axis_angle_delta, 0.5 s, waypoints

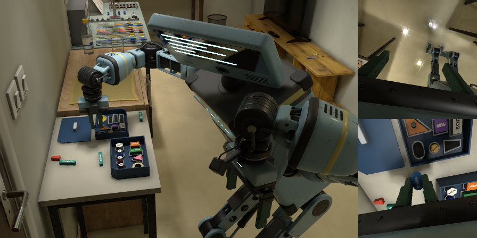R 484 -433 864, 0 0 -100, -98 20 0, 21. L 297 361 1095, 0 0 -100, 0 -100 0, 110. Base. Camera 636 839 1641, -32 -80 -52, -93 37 0

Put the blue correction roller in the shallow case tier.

right position: -2.3 -4.4 -1.4; rotation: -0.02 0.14 -0.99 0.4; gripper: 0.0
left rotation: 0.94 0.34 0.08 0.1
base: 0.0 0.0 0.0
